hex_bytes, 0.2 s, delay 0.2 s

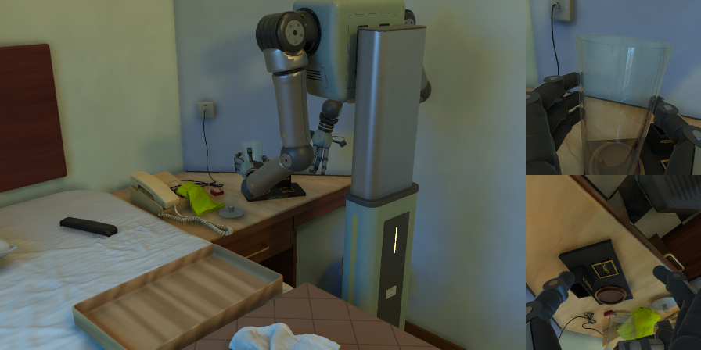R 194 677 1997, -27 96 -1, 2 0 -100, 92, tips 0 -56 145, 23 102 129, 0 54 147, -23 101 131. L -49 649 1988, -7 -7 99, 100 -6 7, 75, tips 0 51 145, 23 -44 147, 0 -42 146, -23 -41 147. Base. Camera 809, 0 34 94, 100 1 0

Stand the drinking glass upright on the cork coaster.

80080080080080080044480080080080080080080080080080080080076683A8177E883382285A800800800800800800800800800800800800800800800
